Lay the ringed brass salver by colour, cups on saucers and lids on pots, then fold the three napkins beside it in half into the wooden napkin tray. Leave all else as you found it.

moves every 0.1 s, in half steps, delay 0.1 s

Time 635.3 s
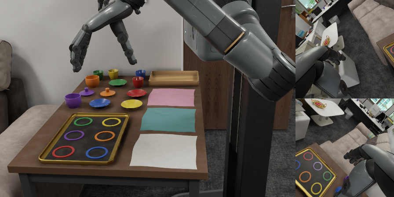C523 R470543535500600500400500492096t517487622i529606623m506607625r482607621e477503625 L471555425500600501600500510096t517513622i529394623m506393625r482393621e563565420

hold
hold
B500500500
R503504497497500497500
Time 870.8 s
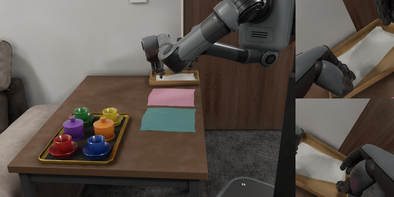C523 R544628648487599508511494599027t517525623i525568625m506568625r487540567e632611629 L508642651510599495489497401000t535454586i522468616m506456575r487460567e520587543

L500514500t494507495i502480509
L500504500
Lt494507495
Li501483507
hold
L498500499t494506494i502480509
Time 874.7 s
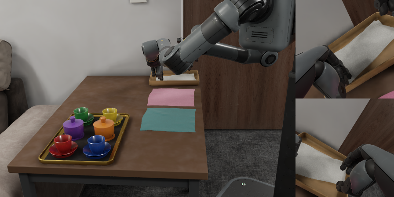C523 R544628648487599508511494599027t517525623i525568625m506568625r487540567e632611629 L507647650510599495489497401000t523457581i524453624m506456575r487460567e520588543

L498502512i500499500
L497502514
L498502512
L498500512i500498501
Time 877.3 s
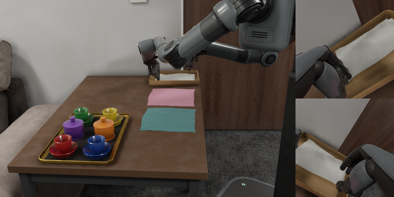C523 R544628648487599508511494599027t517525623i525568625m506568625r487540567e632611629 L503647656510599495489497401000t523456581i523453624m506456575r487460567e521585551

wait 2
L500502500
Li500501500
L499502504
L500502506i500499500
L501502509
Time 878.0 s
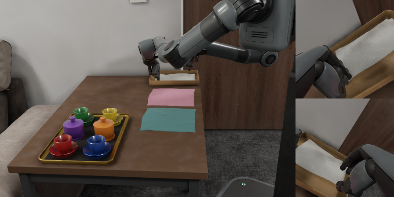C523 R544628648487599508511494599027t517525623i525568625m506568625r487540567e632611629 L503647657510599495489497401000t523456581i523454624m506456575r487460567e521585551

L500500511i500499500
L499500515i500498501
L501500515
L503502516
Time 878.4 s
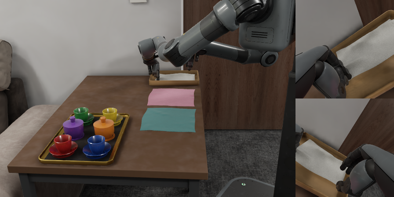C523 R544628648487599508511494599027t517525623i525568625m506568625r487540567e632611629 L503647659510599495489496401000t523457581i523453624m506456575r487460567e521584554

L501502513
L499502513
L499502515
L501502515
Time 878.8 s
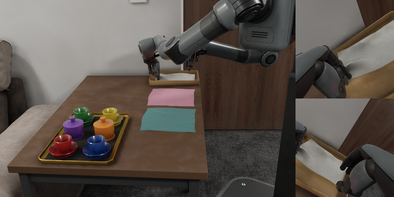C523 R544628648487599508511494599027t517525623i525568625m506568625r487540567e632611629 L503647662510599495489496401000t523457581i523453624m506456575r487460567e522583557

L501502513
L500500511
L499500508
hold
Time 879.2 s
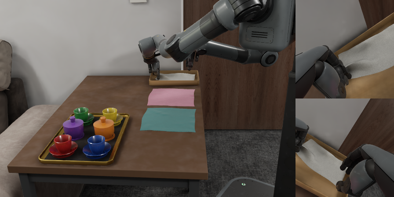C523 R544628648487599508511494599027t517525623i525568625m506568625r487540567e632611629 L503646665510599495489496401000t523456581i524452624m506456575r487460567e523582561

hold
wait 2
L503498503504500500500
L505496508509498499500
L505496510513498499500i500501500
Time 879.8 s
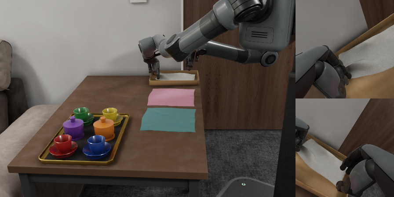C523 R544628648487599508511494599027t517525623i525568625m506568625r487540567e632611629 L504646665510599497489498401000t523456581i524452624m506456575r487460567e524582561

L506496513516500497500
L506498517520500499500
L506500519522500498500
L506500519522500498500
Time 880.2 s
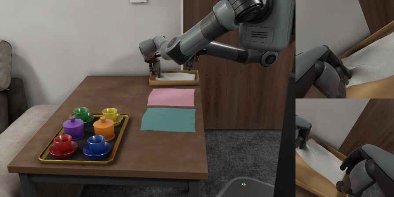C523 R544628648487599508511494599027t517525623i525568625m506568625r487540567e632611629 L505646669511599508490510401000t523456581i523453624m506456575r487460567e525584559

L506500519522500498500
L506502519520500497500
L504500519515500499500
L503500514511500500500
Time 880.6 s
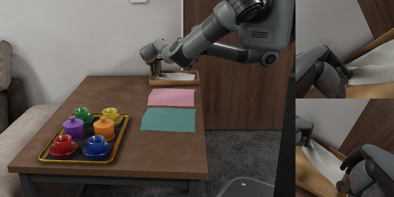C523 R544628648487599508511494599027t517525623i525568625m506568625r487540567e632611629 L506646674513596524490526404000t523456581i523453624m506456575r487460567e527587558

L503502510
L502502507503500499500
Li500501500
hold
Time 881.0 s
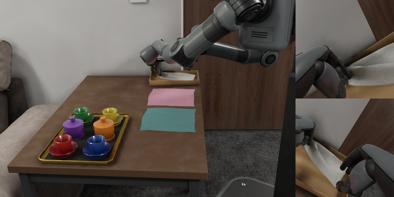C523 R544628648487599508511494599027t517525623i525568625m506568625r487540567e632611629 L507646677514595529490531405000t523456581i523453624m506456575r487460567e528587560

Li500501500
hold
hold
L499502497
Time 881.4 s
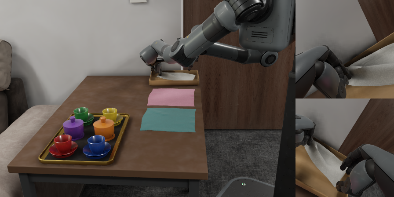C523 R544628648487599508511494599027t517525623i525568625m506568625r487540567e632611629 L507646677514595529490531405000t523456581i523453624m506456575r487460567e528587560

hold
hold
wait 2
L501502503
L502504501
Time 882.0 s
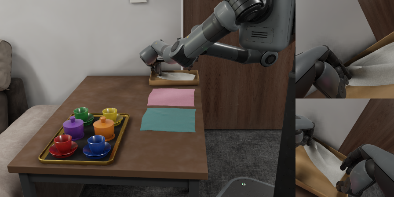C523 R544628648487599508511494599027t517525623i525568625m506568625r487540567e632611629 L506646676514595529490531405000t523456581i523453624m506456575r487460567e528587560

L501502498499502502500
L499502491497502501500
L499502487496500500500
L497500484496500500500
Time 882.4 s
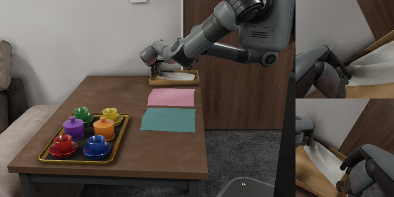C523 R544628648487599508511494599027t517525623i525568625m506568625r487540567e632611629 L506647676513595528489530405000t523456581i523453624m506456575r487460567e528587560

L500500483494500500500
L499502480493500502500
L499500480493500502500
L499500480494500500500
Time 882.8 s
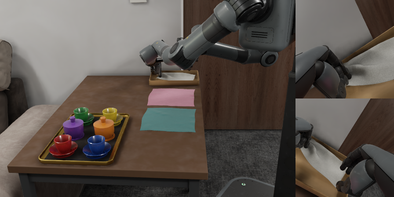C523 R544628648487599508511494599027t517525623i525568625m506568625r487540567e632611629 L506647672513596524489526404000t523456581i523453624m506456575r487460567e527588556

L499500480494500500500
L500500478493500502500
L500500478493500502500
L497500480491500501500
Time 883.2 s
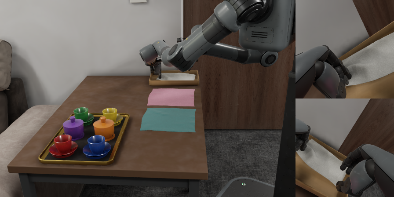C523 R544628648487599508511494599027t517525623i525568625m506568625r487540567e632611629 L506647667512597520489521403000t523456581i523453624m506456575r487460567e525589552

L499500480492500499500
L499498480494500500500
L499498480493500502500
L499500480493500502500
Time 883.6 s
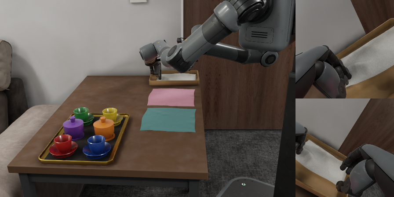C523 R544628648487599508511494599027t517525623i525568625m506568625r487540567e632611629 L505646662512598514489515402000t523456581i523453624m506456575r487460567e524589549

L499500480494500500500
L500500483494500500500
L499500485494500500500
L499500487496500500500
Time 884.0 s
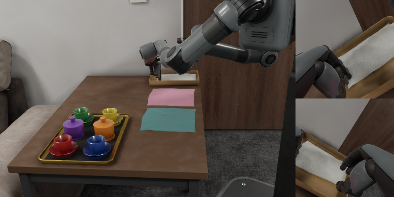C523 R544628648487599508511494599027t517525623i525568625m506568625r487540567e632611629 L505646658511599509489510401000t523456581i523453624m506456575r487460567e523589546

L499500487496500500500
L499500491
hold
hold
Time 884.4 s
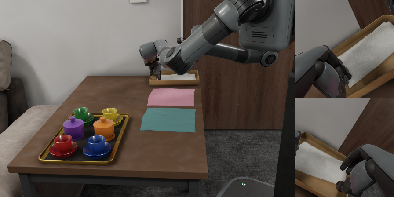C523 R544628648487599508511494599027t517525623i525568625m506568625r487540567e632611629 L505646655511599506489507401000t523456581i523453624m506456575r487460567e522589545

L502484501
L501466498
L495450492
L489442485499500497500
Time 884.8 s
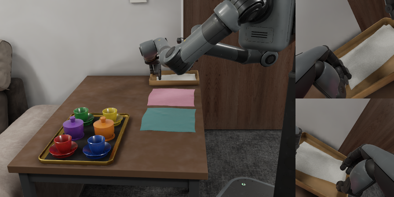C523 R544628648487599508511494599027t517525623i525568625m506568625r487540567e632611629 L505643655511599506489507401000t523456581i523453624m506456575r487460567e521589544

L486444480
L484452479500502496500
L487466482
L490474488499500497500
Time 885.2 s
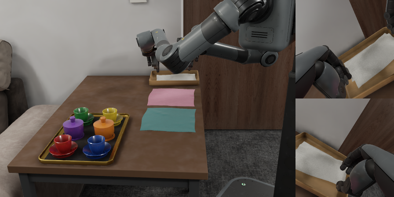C523 R544628648487599508511494599027t517525623i525568625m506568625r487540567e632611629 L502631651513599506489507401000t523456581i523453624m506456575r487460567e518586540

L495486492
hold
hold
hold
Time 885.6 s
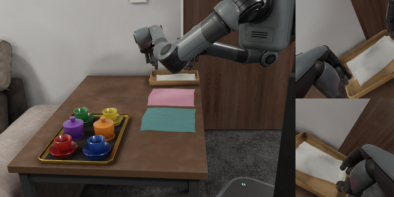C523 R544628648487599508511494599027t517525623i525568625m506568625r487540567e632611629 L501628649514599505489507401000t523456581i523453624m506456575r487460567e517585538

Lt500499502i500497501m500500501
Lt499501514i502483504m500499511
Lt497517536i503466505m500485534
Lt494545540i505449500m500463546
Lt495555526i504461497m500442537
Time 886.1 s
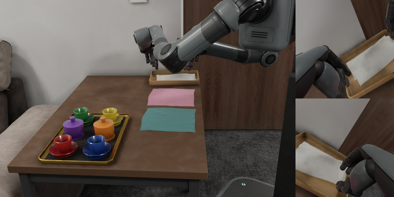C523 R544628648487599508511494599027t517525623i525568625m506568625r487540567e632611629 L501628649514599505489507401000t522457596i525438628m506455588r487460567e517585538

Lt497541509i503473495m500455517
Lt499521499m500472502
Lt499508498m500487499
Lt500503499
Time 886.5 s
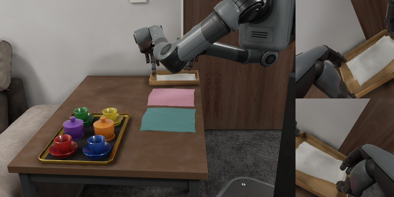C523 R544628648487599508511494599027t517525623i525568625m506568625r487540567e632611629 L501628649514599505489507401094t517510623i529398625m506400625r487460567e517585538

Lm500496500
hold
R500500500500494500500t500496500i500504500m500504500 L500500496500496500500t500489502i500504501m500505500
R499502497500482500500t500490500i501510500m500510500 L499500487500484500500t500483502i499510501m500511500
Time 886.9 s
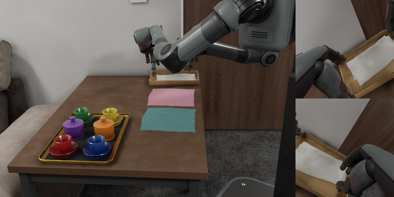C523 R544628648487599508511494599027t517525623i525568625m506568625r487540567e632611629 L501628649514599505489507401096t517513622i529396624m506393625r487460567e517585538

R500502494502472501500t500489500i501511500m500511500 L500500472500474500500t500483501i499510500m500512500
R497502490500468500500 L502502456500472500500t500487500i499508499m500512500
R496502488499466497500 L504504444500472500500t500488500i499507499m500512500
R494502487501466498500 L504506439499472502500i499511500m500512500
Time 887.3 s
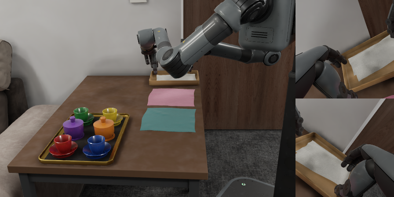C523 R543628646486599505489494599048t517515624i526579625m506579625r487540567e638611633 L501628642513599508508507401069t517493623i528408625m506407624r487460567e520590526

R492502486500468500500 L505504442497472501500t500493500i500501500m500504500
R490502486498468499500e518492526 L506504445498472499500t500489499i500502500m500501500r500500499
R489502485498466499500 L509504443497472501500t499500500i500502500m500503500r500499500
R489502485499466497500 L509506443497472501500t500502500m500505500
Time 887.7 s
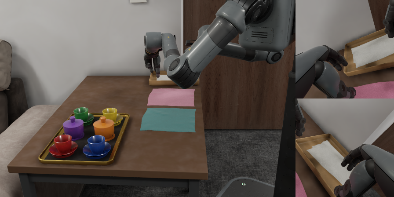C523 R542629643487599501468494594049t517514623i526579625m506580625r487540567e641610637 L502629631511599509527506404054t517484623i527413625m506414625r487460567e524593516

R487504484499466497500 L510504446497474501500i500504500m500505500r500500501
R485504484500466500500 L512504447497474501500t500501500i500500499m500501500
R485504484500468500500 L512504447498472499500t500491499i500504499m500503499r500500499
R485504484499468497500 L513506449498472499500t500501500i500501500m500501500r500500499
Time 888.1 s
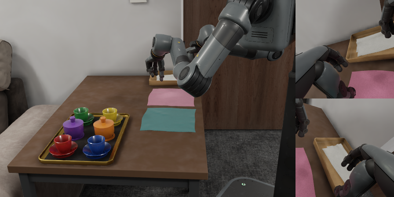C523 R539630639488599498444495583049t517514623i527579625m506580625r487540567e643608642 L504630619508599510546505412051t517486623i527417625m506419625r487460567e532597505

R485504484501466498500 L514508452496472500500t500502500i500503500
R482508485500466500500e500486528 L515510454496472500500r500500501
R482510487500468500500 L516512459497472501500i500501500
R481512488501468498500 L516514463497472501500
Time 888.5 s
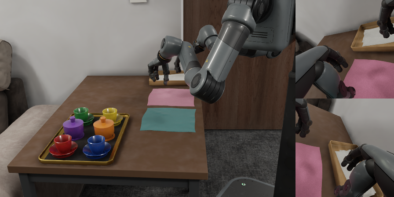C523 R535632635491599495423496564049t517514623i526579625m506580625r487540567e643605648 L507631606505599510567504426049t517486623i527420624m506420625r487460567e544600496

R483514489501468498500 L517516466498472499500
R481514488500466500500 L519516467498472499500
R480516486500466500500 L520518465497472501500
R480514484501468498500 L519516467497472501500
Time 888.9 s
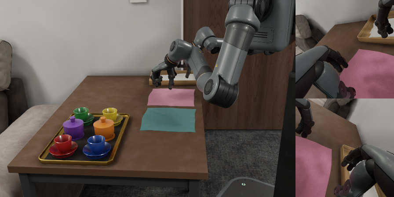C523 R532634633493600494411497545049t517514623i527579625m506580625r487540567e642603652 L510634600504599510580503440049t517486623i527420624m506420625r487460567e552603494

R479514483501468498500 L520516469498472499500e538508491
R479514483502466501500 L520516471498472499500e534506494
R479514481502466501500 L519516473498472499500
R479516481501468498500 L519518473498472499500
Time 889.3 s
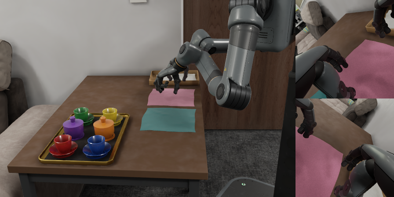C523 R527638629496600493402498521049t517514623i527579625m506580625r487540567e638600656 L515638593502600509591502458049t517486623i527420624m506420625r487460567e561604492

R481518482501474498500 L517522479497478501500
R489524489500486500500 L509526488497488501500
R496524494 L503524497
R501514498 L502514501
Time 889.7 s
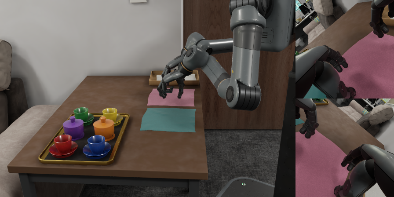C523 R524642626498600494400499502049t517514623i527579625m506580625r487540567e633598659 L518642588500600508596502474050t517486623i527420624m506420625r487460567e568605492

R502504501500500500500
hold
hold
R500508496499500502500 L499508497500498500500
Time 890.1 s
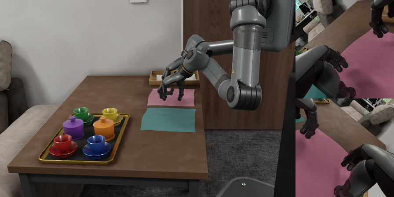C523 R524644626498600493400498502049t517514623i527579625m506580625r487540567e634599658 L518644588500600507596502474050t517486623i527420624m506420625r487460567e568605492

R500514494 L500514496
R502514494 L501514496
R501512498 L501512498
R500508500
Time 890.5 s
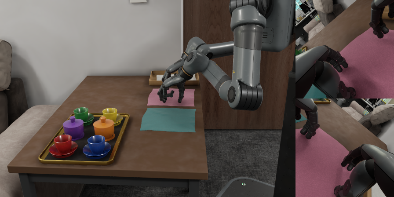C523 R524647625498600493400498502049t517514623i527579625m506580625r487540567e634599657 L518647588500600507597502474050t517486623i527420624m506420625r487460567e569605491

hold
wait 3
R500502500 L500504500
R500506500
R500506500
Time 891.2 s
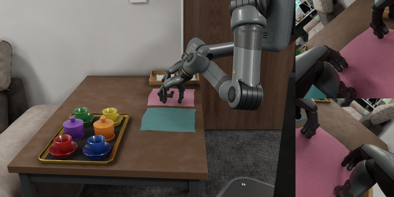C523 R524648625497600493400498502049t517514623i527579625m506580625r487540567e634600657 L518647588500600507597502474050t517486623i527420624m506420625r487460567e569605491

R500506500 L500506500
Lt500501501
R500508500
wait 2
Rt501504500i500497499m500496499 Lt500498500i500503500m500503500
R500506500t500506500i499494499m500494499 L500506500t500496499i500505500m500505500
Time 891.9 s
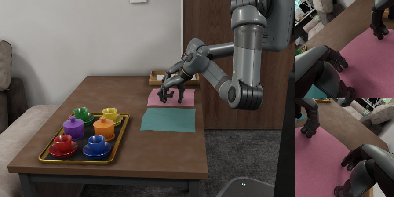C523 R524648625498600493400498502050t516514623i527579625m506580625r487540567e634600657 L518647588500600507597502474049t517486624i527420624m506420625r487460567e569605491

Lm500505500
Ri500496500m500495500 Lt500495500i500505500m500505500
Rt501500500i500496500m500496500 Li500504500m500505500
Rm500496500 Li500504500m500505500
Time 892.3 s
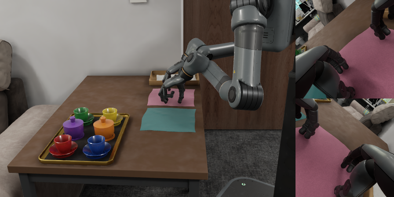C523 R524648625498600493400498502043t516515623i526574624m506574624r487540567e634600657 L518647588500600507597502474043t516485623i526425624m506425625r487460567e569605491

Ri500496500m500496500 Lt501495500i500504500m500505500
Ri500497500m500496500 Lt501494500i500504500m500505500
Rt500501500i500497500m500496500 Li500504500m500505500
Ri500497500m500496500 Lt501498499i500504500m500505500
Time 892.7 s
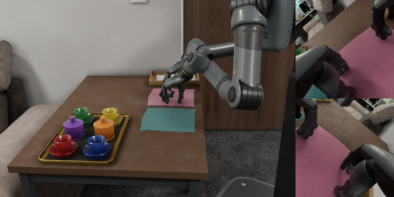C523 R524648625498600493400498502039t517514623i526569624m506569624r487540567e634600657 L518647588500600507597502474037t516484624i526430624m506431625r487460567e569605491

Ri500497500m500496500 Li500504500m500505500
Ri500497500m500496500 Li500504500m500505500
Ri500497500m500496500 L498504499t500498500i500504500m500505500
Ri500497500m500496500 Li500504500m500505500
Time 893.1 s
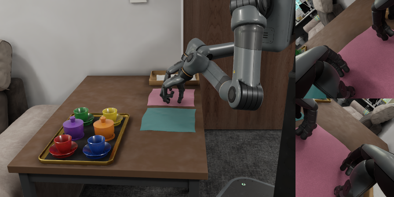C523 R524648625498600493400498502035t516514623i525566624m506564624r487540567e634600657 L518647588500600507597502474031t517484623i525435624m506436625r487460567e569605491

Ri500497500m500496500 L501506498i500504500m500506499
Ri500497500m500496500 Li500504500m500501499
Ri500497500m500496500 L503508499i500504500
Ri500497500m500496500 Li500504500m500498500
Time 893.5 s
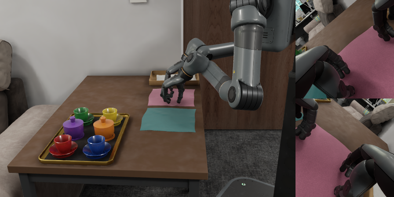C523 R524648625498600493400498502031t516514623i525562624m506559624r487540567e634600657 L518647588500600508597502474026t517482623i525439624m506441624r487460567e569605491

Ri500497500m500496500 Li500505500
Ri500496500m500495500 L498506499i500505500
Rm500495500 Li500505500
Ri500496500m500495500 Li500505500
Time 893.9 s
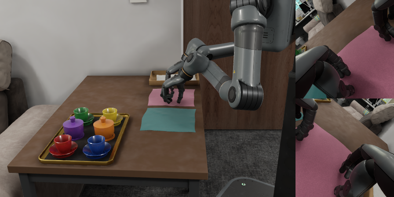C523 R524648625498600493400498502026t516514623i525558624m506554625r487540567e634600657 L518647588500600508597502474023t517481623i524445625m506439624r487460567e569605491

Ri500496500m500495500 Li500505499
R502508501500500500500i500496500m500500499 Li500505499
Ri500496500m500500499 Lt501487498i500504498m500504498r500500499
Ri500496500 Lt501478496i499507497m500508497r500500497
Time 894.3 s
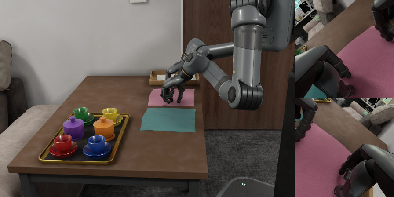C523 R523648625497600493400497502022t516514623i524554624m506552625r487540567e634600657 L518647588500600508597502474020t517482623i524450624m506439624r487460567e569605491

Ri500496500 Lt502470492i499510495m500512495
Ri500495499 L497504501t502475493i499509496m500510496r500500497
Rt501511500i500498499m500498499 Lt500506502i500495502m500496503r500500502
Rt501521497i500494497m500493497r500500497 L500502500t500504504i500498502m500497505
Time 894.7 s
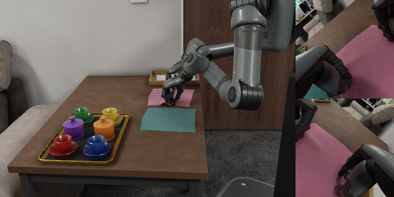C523 R523648625497600493400498502019t516515623i524550624m506552624r487540567e634600657 L518648588500600507597502474000t516464620i523455622m506449620r487459564e569605491

Rt502531493i499491495m500489494 L500504500t501502503m500498504
Rt503531492i499489496m500488495r500500497 L500506500t500499502m500502502
R497502501500500500500t500498502i500505503m500503503r500500502 L497502501t500496501m500504501
Rt500497502i500505502m500506504 Lt500495500m500504500
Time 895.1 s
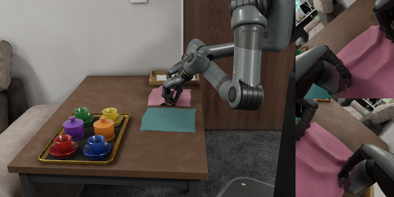C523 R524649625498600493400498502000t517535621i523545622m506543620r487540564e634600656 L518647588499600508597502474000t516465623i524452624m506447624r487459567e569605491

Rt501509499i500497499m500499501r500500501 Lt500494500m500505500
Rt502520493i499489495m500491495r500500497 Lt501495499i500499500m500502499
Rt503523491i499489494m500489494r500500497 Lt502485495i500505498m500506497r500500498
Rt503522491i499488494r500500497 Lt503476490i499511495m500511493r500500497
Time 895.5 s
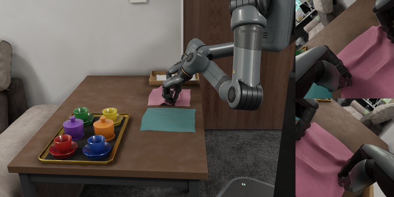C523 R524648625498600493400498502000t517536622i523546623m506544622r487540565e634600657 L518647588500600507597502474000t517464625i524451624m506450625r487459567e569605491

Rt503521492r500500497 Lt503472488i499514494m500513493
Rm500493496 Lt503475489r500500497
Rr500500497 Lm500509495r500500497
Rr500500497
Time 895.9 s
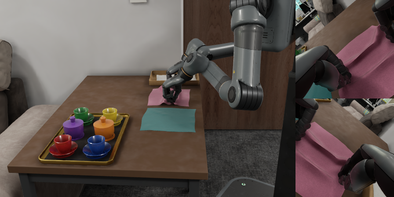C523 R524648625498600493400498502000t517538622i523547624m506543622r487540561e634600657 L518647588500600507597502474000t517458623i524450625m506455623r487459563e569605491

R500500500i499488495m500493496 L500500500t503477490m500508495r500500498
R500494500t502509497i500498499m500504500r500500501 L500496500t502489495i500504498m500498499r500500501
R500486500t500490501i502518502m500520503r500500505 L500490500t500512500i502483502m500484502r500500503
R500480500t500476502i503532501m500536503r500499506 L500484500t500527501i503471500m500467502r500500505
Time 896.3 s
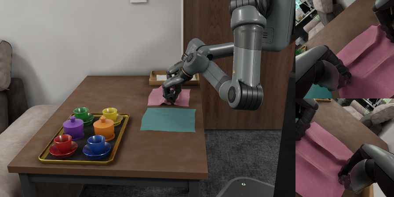C523 R524648625498600493400498502000t517538622i524548624m506545622r487540559e634600657 L518647588500600507597502474000t517458623i524449625m506453623r487459562e569605491

R500478500t500474502i503527501r500500506 L500482500t500529501i503472499m500470502r500500504
R498480499i502518499m500521500 L497486501i502482499m500479500r500500503
R496484500498502499500t500492500i501508499 L496490500500498500500
R493490502 L494492500503496499500
